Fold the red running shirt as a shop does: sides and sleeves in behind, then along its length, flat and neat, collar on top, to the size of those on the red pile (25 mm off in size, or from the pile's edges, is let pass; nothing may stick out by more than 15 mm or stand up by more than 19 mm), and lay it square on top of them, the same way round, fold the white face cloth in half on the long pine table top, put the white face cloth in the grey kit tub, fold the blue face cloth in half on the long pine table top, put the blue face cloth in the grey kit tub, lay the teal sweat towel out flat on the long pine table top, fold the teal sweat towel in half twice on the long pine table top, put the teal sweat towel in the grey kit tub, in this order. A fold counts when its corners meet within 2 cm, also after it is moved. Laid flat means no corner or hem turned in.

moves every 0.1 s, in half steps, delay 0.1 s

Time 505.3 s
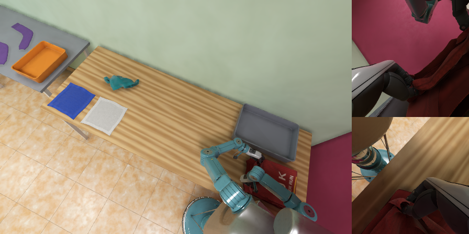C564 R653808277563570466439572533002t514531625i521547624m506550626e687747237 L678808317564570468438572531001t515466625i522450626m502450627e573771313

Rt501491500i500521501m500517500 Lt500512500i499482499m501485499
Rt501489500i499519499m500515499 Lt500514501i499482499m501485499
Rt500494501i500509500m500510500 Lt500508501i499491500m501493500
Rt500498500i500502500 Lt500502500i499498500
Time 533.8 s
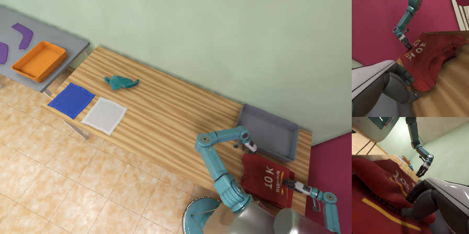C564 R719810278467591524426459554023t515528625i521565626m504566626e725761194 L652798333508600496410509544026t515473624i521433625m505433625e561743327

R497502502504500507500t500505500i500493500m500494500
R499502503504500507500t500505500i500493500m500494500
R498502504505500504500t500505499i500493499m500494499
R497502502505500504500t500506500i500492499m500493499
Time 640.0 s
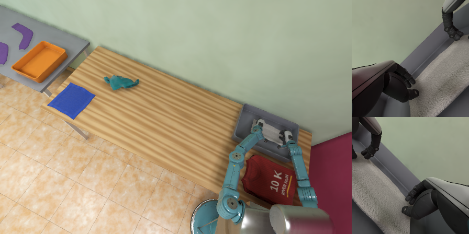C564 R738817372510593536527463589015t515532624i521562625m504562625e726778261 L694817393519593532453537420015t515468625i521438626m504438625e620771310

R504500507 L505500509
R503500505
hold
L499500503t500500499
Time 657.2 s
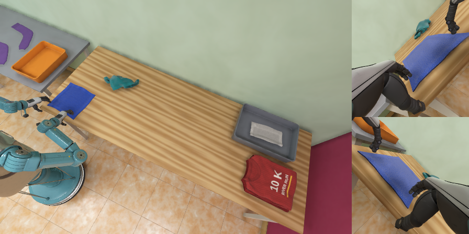C564 R322816391505599517529483594075t515501624i521592625m504592625e363804316 L273816417509598515449517415074t515498624i521409626m504409625e187785411

R502518499 L503518498
R504520500 L502518499
R504518500 L502518499500498500500
R503516501 L502516499
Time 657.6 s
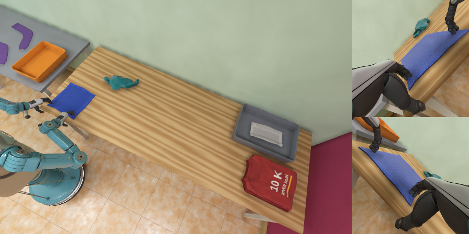C564 R323820391505599517529483594075t515501624i521592625m504592625e363805313 L273820416509598515450517415074t515498624i521409626m504409625e187787410

R502512499500498500500 L503512498
L502508499
R500502500
hold
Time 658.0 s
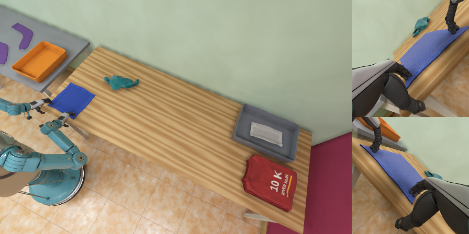C564 R323822391504598517528483595075t515501624i521592625m504592625e364805311 L274822416509598515450518415075t515498624i521408626m504408625e187788409

R500502500
Li500500499
hold
R500502500502500499500t500507500i500495500m500495500 L499502498502500499500t500494500i500504500m500505500
R499502498505500497500 L500502496505500497500i500507500
R497504495510500497500t500507500i500495500m500495500 L498504492507500496500t500494500m500505500
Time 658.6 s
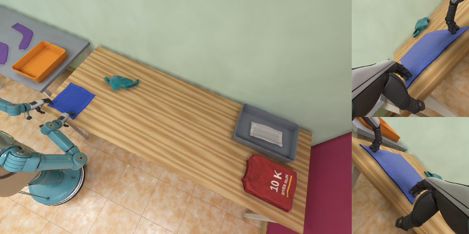C564 R324823391505598518528481594070t516505624i521590625m504590625e363805310 L274822416509598517450519415070t515495624i521410625m504410625e187789409

R495504491510500497500t500506500i500495500m500495500 L495504489509500495500t500494500i500506500m500505500
R495504489510500497500t499505500i500495500m500495500 L494504487509500495500t500495500i500506500m500505500
R495504489511500498500t499505500i500495500m500495500 L493504485509500495500t500495500i500506500m500505500e492506495
R494504487511500498500t500504500i500495500m500495500 L493504481509500495500t500496500i500505500m500505500e494506494
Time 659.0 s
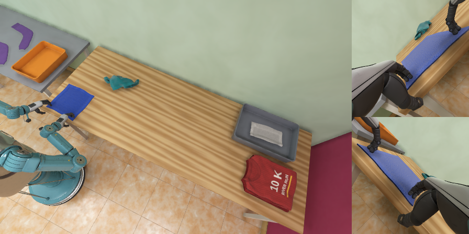C564 R323823389508596525527474593058t515512624i521585625m504585625e363806307 L273823414513596523451526417057t516489624i521417625m504415625e186790407

R492502486510500497500t500504500i500495500m500495500 L493504481509500495500t500496500i500505500m500505500
R492502486510500497500t500504500i500495500m500495500 L491504482509500495500t500496500i500505500m500505500
R493502485510500497500i500495500m500495500e502500480 L490504480509500495500t500496500i500505500m500505500
R493502485510500497500t500503500i500495500m500495500e502498480 L490502480509500495500i500505500m500505500
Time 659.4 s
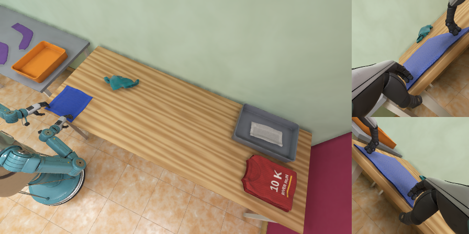C564 R321823387510594532526466590048t515517624i521579625m504580625e363807302 L272823410517594529452534419048t516484624i521421625m504420625e184792405

R494502487511500498500t500503500i500495500m500495500e499500479 L493502481509500495500t499497500i500505500m500505500
R493502488509500499500t500503500i500495500m500495500 L492502484509500495500t499497500i500505500m500505500
R494502490508500498500t500503500i500495500m500495500 L493502485509500495500t500497500i500505500m500505500
R495502491510500497500t500503500i500495500m500495500 L495502489509500495500t500497500i500505500m500505500
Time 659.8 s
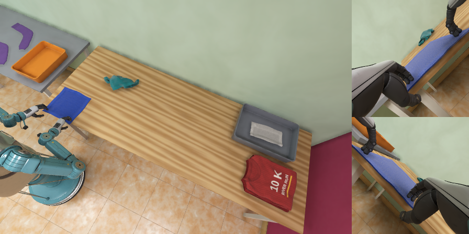C564 R320823384511591539526459588039t515520624i521574625m504574625e363807297 L270823407521591535454541421040t515480624i521426625m504425625e183795403

R496500493510500497500t500503500i500495500m500495500 L497502490509500495500t500497500i500505500m500505500
R498500497510500497500t500503500i500495500m500495500 L499502494510500497500t500497500i500505500m500505500
R500500500511500498500t500504500i500494500m500495500 L500500500510500497500t500497500i500505500m500505500
R502500503508500498500i500494500m500495500 L502500503507500496500t500496500i500506500m500506500
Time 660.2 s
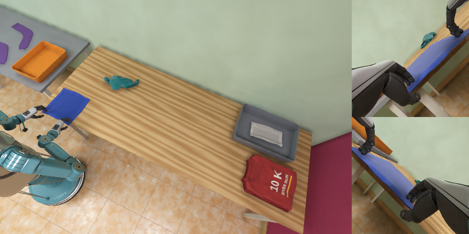C564 R319823383513588545525453585031t515523624i521569626m504570625e362807294 L270823405524588541455547424032t515477624i521431626m504429626e182796401

R501500506t500504500i500494500m500495500 L503498505i500506500m500506500
R501498506t500504500i500494500m500495500 L503498505t500496500i500506499m500506499
R501498506t500504500i500493500m500495500 L504498507t500496500i500507499m500506499
R501498506t500504500i500493500m500495500 L503498505t500496500i500506500m500506500
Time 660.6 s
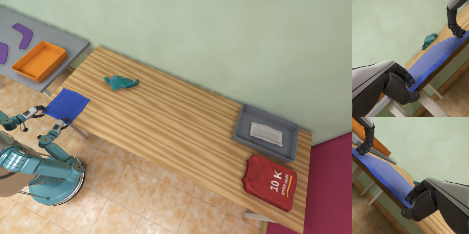C564 R320823384514587548524450583020t515528624i521562626m504563626e362807294 L270823406525586543456550426021t515473624i521438625m504436625e182797400

R501498506t500504500i500492499m500494499 L503498505t500496500m500505500
R503498505t500504500i500492499m500494500 L503498505t500496500i500505500m500505500
R503500505t500504500i500492499m500495500 Lt500496500i500507499m500506499
Rt500504500i500493499m500495500 L502500503t500495500i500507500m500506500
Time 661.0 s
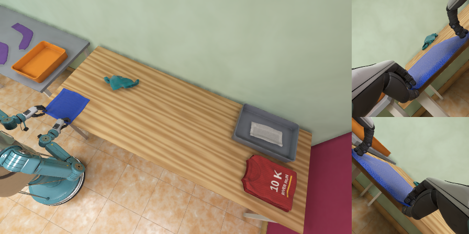C564 R320822386514587548524450583008t516532624i521554626m504557626e362807295 L271822407525586543456550426012t516469624i521443626m504442626e182796401

R501502502500500500500t500505500i500493498m500494499 Lt500495500i500507499m500506500
Rt499505500 Lt500494500i500509498m500506500
Rt499506500i499498500m500494500 Lt500497499i500505498m500507499
Rt500506498i499496499m500497499 Lt500490497i499509497m501505498
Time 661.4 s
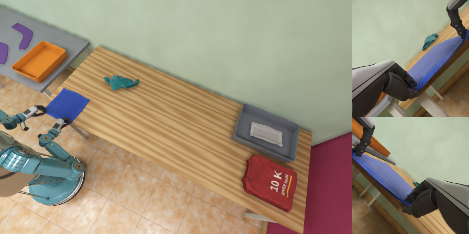C564 R320821386514586548524450583002t516535625i522551626m504553626e362807295 L271821407526586544456551426007t515468626i522446627m504446627e182796401

Rt501518494i498487495m500493497 Lt502478493i498516494m501509496
Rt503528488i497480491m501489494 Lt504468487i497521490m501511493
Rt503531486i497479489m501488493 Lt507468487i497521490m501511494
Ri497480490 Lt507470487
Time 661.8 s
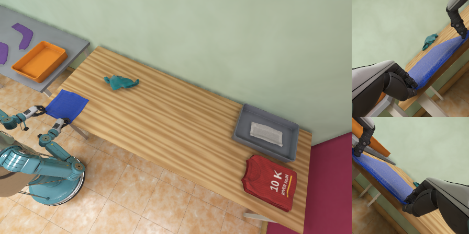C564 R320821386514586549524449583000t516536625i522549625m504552626e362807295 L271821407526586544456551426000t511464624i522450625m504449625e182796401

Rm500490495
hold
Li497521490
R503504501 L498504501
R503502501 L498502501497500502500
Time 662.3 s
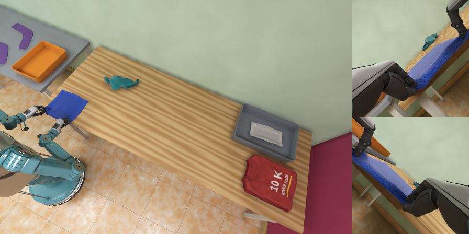C564 R320821386514586548524450583000t516537625i521548625m505549624e362807295 L271821407526586544456551426000t511462624i522450625m506448626e182796401

R504500502496500500500 L499500503
R505496504494500501500 L499498505496500505500
R506492506492502502500 L499494505494500506500
R507490508492502502500 L500488507491500505500
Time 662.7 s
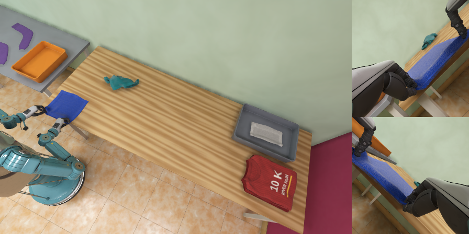C564 R320821386513588546524452584000t515537625i521547625m504548624e362807296 L271821407525587542456548425000t511462624i522451625m506448626e183796402

R505486509490500503500 L501484509491498505500e509484515
R505482509489500502500t504530486 L502482511491498508500e513484518
R509478511488500503500 L503480512491500508500e513484518
R508476514486500504500 L503478512488500507500e514484519
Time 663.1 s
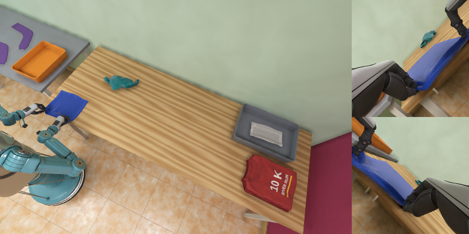C564 R321818388511591539526459587000t515537625i521547625m504548624e362807301 L272818409520591535454541421000t511462624i522451625m506448626e185793404

R509472515483500503500 L506474513486500508500m499512494e517480520
R510470517481500504500 L505470516485500509500
R511466519481500504500 L504468519483498510500
R512464521481500504500e506478560 L506466522484498512500
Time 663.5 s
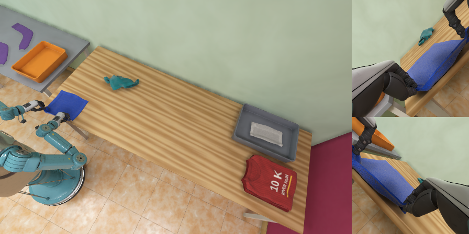C564 R322812391508596528527470592000t514537624i521547624m504548624e363805310 L273812411515595525452530417000t511462624i522451625m505448626e188790408

R513462522481500504500 L509460523486500511500
R516458526483500503500 L508458525485500509500
R516456526483500503500 L510458529485500509500
R516458526483500503500 L511460530485500509500
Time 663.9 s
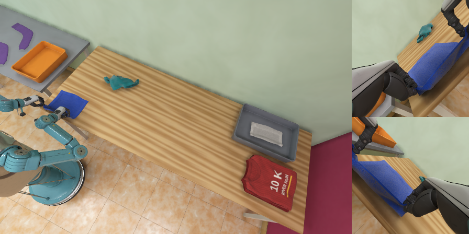C564 R324806395505598518527482594000t513537624i521546624m504549624e363801323 L275805414509598516451518415000t511462624i522451625m505448626e193785413

R515466528481500504500 L511466530485500509500
R516476530481500504500 L510474532486500508500
R516486530484500505500e505472535 L510486532487500510500
R517494527486500504500e511470526 L511496530486500508500
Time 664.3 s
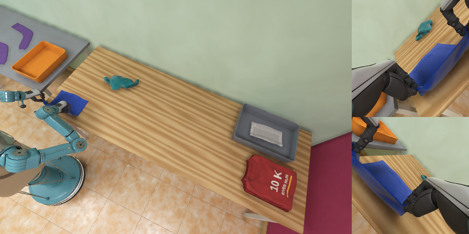C564 R326799401501600504527496596000t513537624i521546624m504549625e361796334 L277798421502600504450504413000t511462624i522451625m505449626e198780416

R518500529486500504500e515466521 L511500530486500508500
R518502529486500504500e517462520 L511502533488500507500
R518504529486500504500e519460519 L511502533488500507500
R518504529486500504500e516460518 L513504532488500507500
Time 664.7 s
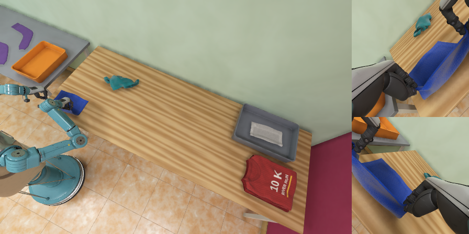C564 R329799406498600494527507596000t513538624i521546624m504549625e364789339 L280799426497600494450493413000t511463624i522451625m505449626e202777418

R519504531486500504500e510462520 L511504533488500507500
R517506532488500503500e501472521 L511506533488500507500
R516512530485500502500 L510510532488500507500
R518516529486500504500 L511516530488500507500
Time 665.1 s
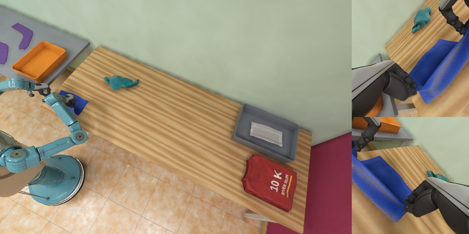C564 R332800412495599484527517595000t513538624i521547624m504549625e366782343 L283800432492598485451483415000t512463624i522451625m505449626e206775419

R517520527486500504500 L511522530489500509500
R518524529488500503500 L510526532489500509500
R517526527488500503500 L510526532488500507500
R516526526488500503500 L509526530488500507500
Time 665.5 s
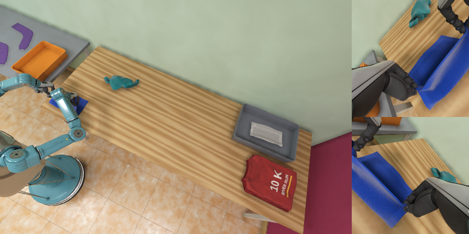C564 R335804418492596474526528592000t513538624i521547624m504550625e363780348 L285804438486596476452473417000t512463624i522451625m505449626e211775419

R515524524489500502500 L509524527490502506500
R515522524491500501500 L508522525493502504500
R515520521493500500500 L505520523496500505500
R513518518 L504518521498500504500
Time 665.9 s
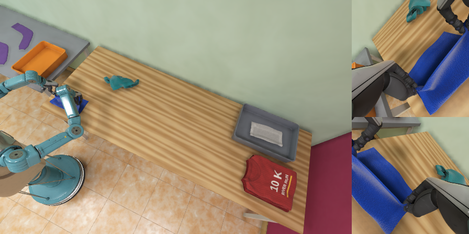C564 R337809423490594466525535590000t513538624i521547624m504550625e359778352 L288809443483594469453465419000t512463624i522451625m505449626e216774419

R512514516497500499500 L504516519
R511514514 L503514517498500501500
R509512511497500499500 L500512516
R508510509 L501510513499500503500
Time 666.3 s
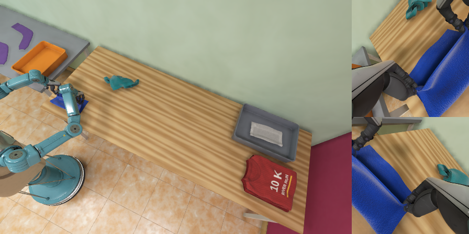C564 R338812426490593464525537589000t513538624i521547624m504550625e357777354 L289812446482593468453463420000t512463624i522451625m505449626e219774418

R508508509 L500508512499500503500
R509508506498500501500 L499508510
R507506503 L499506510498500501500
R507504503 L498506508
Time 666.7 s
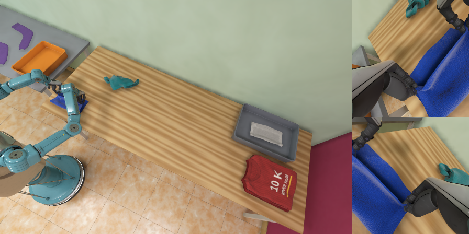C564 R339814428489592463525539589000t513538624i521547624m504550625e356777355 L290814448481592467454462420000t512463624i522451625m505449626e221774418

R505504501499500498500
R505502501
hold
R504500500
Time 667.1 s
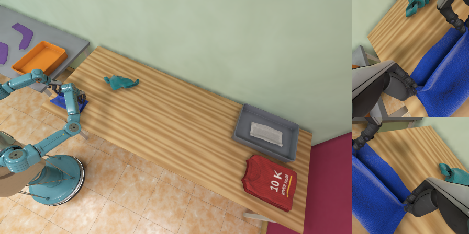C564 R339814428489592462525539589000t513538624i521547624m504550625e355776356 L290814448481592466454461420000t512463624i522451625m505449626e221773418

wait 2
R505502501 L498502504
R507502503 L499502505
R509502506 L500504507
R511504510502500499500 L499504510
R510506513 L499506510503500501500
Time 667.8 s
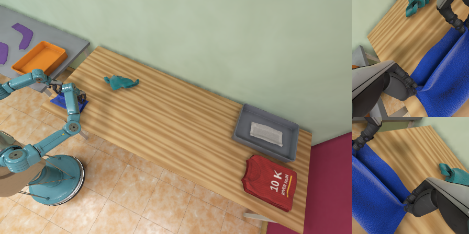C564 R339815429489592462525539589000t513538624i521547624m504550625e355776356 L290815449481592466454461420000t512463624i521451625m505449626e222773418

R510506513 L500506512
R510504513 L500508512
R510506513501500497500 L500506512
R510506513 L499506510
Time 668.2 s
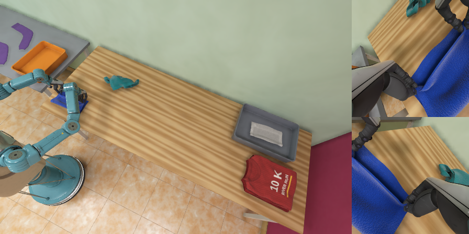C564 R341816432489592463525539589000t513538624i521547624m504550625e353775358 L291816451481592467454462420000t512463624i522451625m505449626e223773417

R510506513502500499500 L499506510
R510504508 L498506508502500499500
R508502505
L496502505
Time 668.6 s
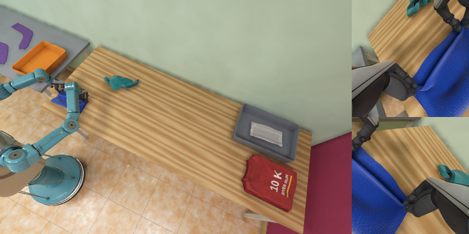C564 R341817434489593464525538589000t513538624i521547624m504550625e352774359 L292817452481593467454462420000t512463624i522451625m505449626e224773417

hold
hold
hold
R506500499502500499500 L495500503
L494500506503500501500
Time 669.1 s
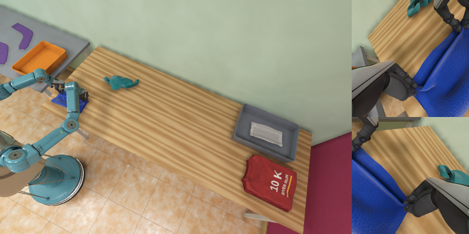C564 R342817434489593464525538589000t513538624i521547624m504550625e352774359 L292817453482593468454463420000t512463624i522451625m505449626e224773417

R506500499503500498500 L494500509
L492502510504500500500
R506500499503500498500 L492500510
hold
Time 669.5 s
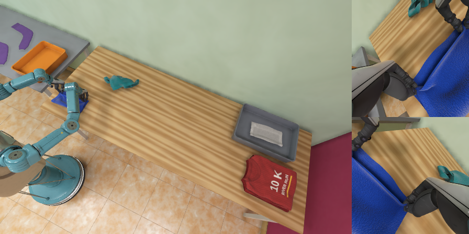C564 R342817435490594466525535590000t513538624i521547624m504550625e352775358 L292817454483594469453465419000t511463624i522451625m505449626e223773417

R506500499501500497500 L492500507502500499500
hold
L493502504501500502500
hold
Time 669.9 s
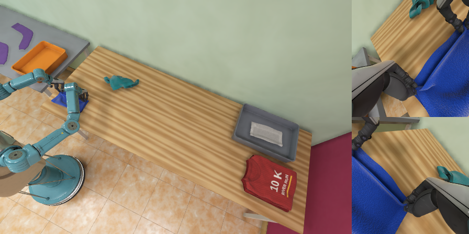C564 R342817435490594467526534590000t513538624i521547624m504550625e353775358 L291817454484594470453466419000t511463624i522451625m505449626e222774417

hold
hold
Rt505524490i498487494m500495497 Lt506476490i498515493m500507496
Rt503506497i500506501m500508500 Lt504494497i499496500m499493499
Rt502485501i500520502m500520501 Lt504513501i500481501m499484500
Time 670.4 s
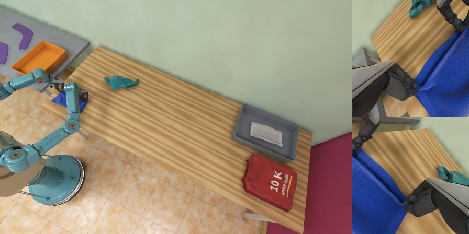C564 R342817435490594467526534590000t513538624i521547625m504550625e353775358 L292817454484594470453466419000t511463624i521451625m505449626e223774417

Rt502479501i500526500m500524501 Lt503519501i501477501m499481500
Rt501478501i499523499m500518500 Lt502522501i500481499m500486500
Rt500490500i500512499m500508500 Lt500511500i500489499m500490500
Lt500503500i500496499
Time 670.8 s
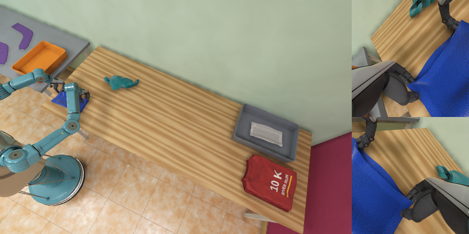C564 R342817434491594467526534590037t515521625i521572626m504573626e353775358 L291817455483594470453466418034t515479625i521429626m504430625e222774418

Rt500501500
Ri500499500
hold
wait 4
R500500500502500499500 L501500502502500499500
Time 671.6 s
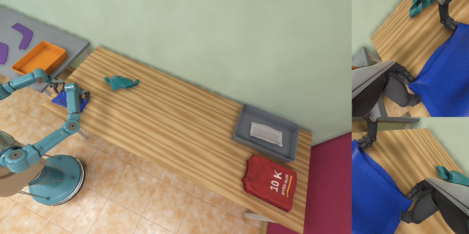C564 R342817434491594467526534590041t515519625i521575625m504575626e353775358 L291817455483594470453466418042t515482625i521425625m504425626e222774418

R500500500504500500500 L499500503503500498500
R503500501504500500500 L499500503503500498500e490496503
R502500503504500500500 L501500502503500498500
R502500503506500499500 L501498502505500497500
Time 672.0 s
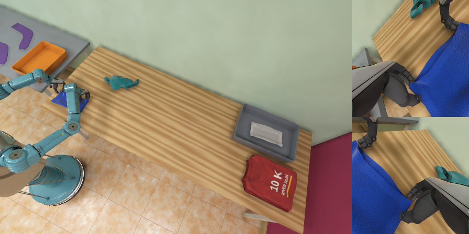C564 R343817435491595469526532591041t515519625i521575625m504575626e354776357 L291817455484595472453468418042t515482625i521425625m504425626e221774418

R501500502508500498500 L501500502507500496500
R501498502508500498500 L502500503507500496500
R502498503508500498500 L502498503509500495500
R502498503510500497500 L500498504509500495500
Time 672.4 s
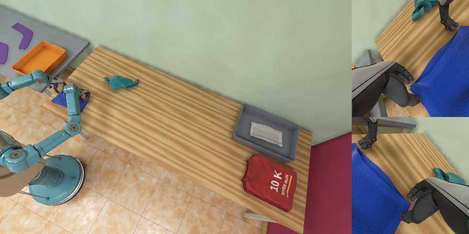C564 R343817435493596474526527593041t515519625i521575625m504575626e355777355 L291817456486596476452473417042t515482625i521425625m504425626e220774418

R502498503510500497500 L502498503509500495500
R501494502512500497500 L504494502510500494500
R501490502514500496500 L501490502512500493500
R501484502514500496500 L501484502512500493500
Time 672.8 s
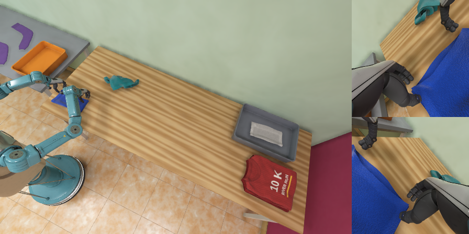C564 R343816436495598483527518595041t515519625i521575625m504575626e357779353 L292816457491598484451482415042t515482625i521425625m504425626e217775418

R501478502514500496500 L503478501512500493500
R500476500514500496500 L502476499512500493500
R501476497512500497500 L500476496512500493500
R495476491511500498500e517498485 L498476492510500494500
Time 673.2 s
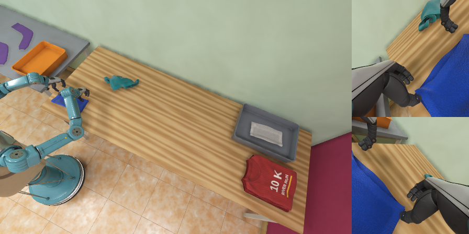C564 R344812437498600493527507596041t515519625i521575625m504575626e359781350 L292812457496600493450492414042t515482625i521425625m504425626e213776418

R493476485510500497500 L493474485509500495500
R490474480510500497500 L492474479509500495500
R489474474510500497500 L489474474509500495500
R487476471511500498500 L487478471510500497500
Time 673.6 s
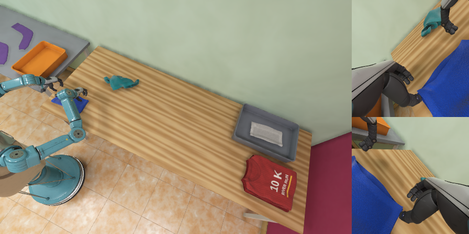C564 R342807435500600499527501596041t515519625i521575625m504575626e363781347 L291807455500600499450499413042t515482625i521425625m504425626e209776418

R486482469511500498500 L486480469510500497500
R486488469508500498500 L487486468507500496500
R486492469505500497500 L486492469505500497500
R485494467503500498500 L485496467505500497500
